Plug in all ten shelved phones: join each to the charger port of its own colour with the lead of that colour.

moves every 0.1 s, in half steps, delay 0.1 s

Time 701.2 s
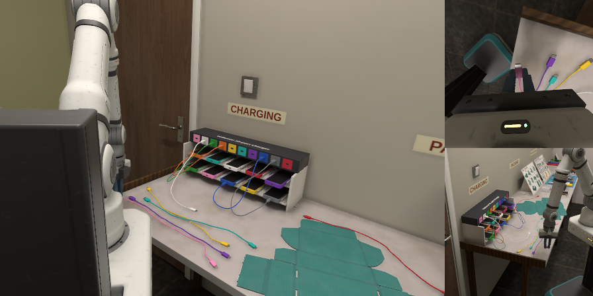C519 R414616459500600500537500593014e421472423

R534396559500552500500
R541404569500558500500
R547418580500564500500
R553430589500568500500
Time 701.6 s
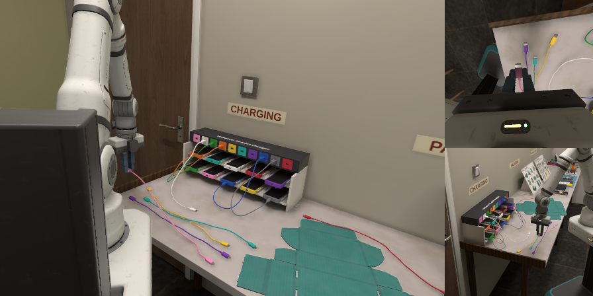C519 R423596472500600500571500570014e428466413

R557444596500570500500
R560456602500570500500
R561466603500570497500
R564474606500570497500
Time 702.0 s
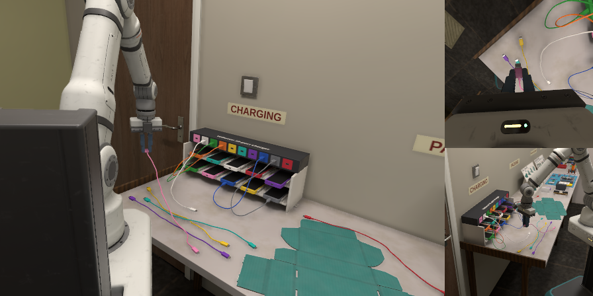C519 R435585493500600500596500527014e433469420

R565484607501570499500
R567492606503568500500
R567502606503564500500
R567508606501560499500
